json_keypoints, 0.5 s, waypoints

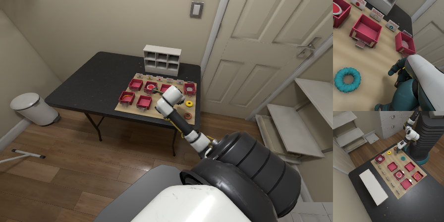R 409 -420 818, 1 0 -100, 47 -89 1, 44, tips 15 6 124, 15 87 125, 6 43 75, -10 40 66, -21 40 59. Base. Head -40 49. Camera 86 -54 1387, 45 -42 -79, -64 -77 5
{"arm": {"points": [408.2, -419.2, 938.4, 394.2, -391.4, 818.2, 423.9, -447.8, 818.6], "thumb": [14.7, 6.4, 124.4], "index": [15.3, 87.0, 125.5], "middle": [6.4, 43.2, 74.5], "ring": [-9.7, 40.0, 65.8], "little": [-21.4, 39.5, 59.5]}, "base": [0.0, 0.0, 0.000], "head": [-0.698, 0.854]}

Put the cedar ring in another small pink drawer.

{"arm": {"points": [317.7, -476.8, 938.7, 312.4, -446.3, 818.4, 323.5, -509.1, 818.9], "thumb": [14.6, 6.2, 124.3], "index": [15.3, 86.8, 125.5], "middle": [6.4, 43.2, 73.8], "ring": [-9.7, 40.3, 65.4], "little": [-21.2, 39.5, 59.5]}, "base": [0.1, 0.1, 0.000]}
